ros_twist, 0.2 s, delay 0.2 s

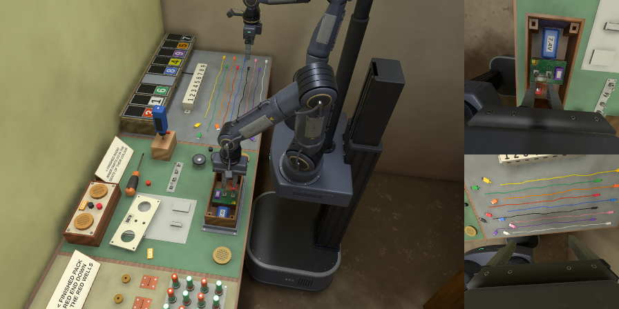R 323 -307 1092, 0 0 -100, 0 -100 0, 110. L 302 286 918, 0 0 -100, 100 2 0, 23. Base. Camera 177 1069 1890, 10 -68 -72, -99 -17 2

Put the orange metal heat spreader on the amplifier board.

right_twist: {linear: {x: 0.000, y: 0.000, z: 0.000}, angular: {x: 0.00, y: 0.00, z: 0.00}}
right_gripper: {position: 0.110}
left_twist: {linear: {x: 0.004, y: -0.001, z: -0.073}, angular: {x: 0.03, y: -0.01, z: 0.00}}
left_gripper: {position: 0.000}
cmd_vel: {linear: {x: 0.000, y: 0.000}, angular: {z: 0.00}}
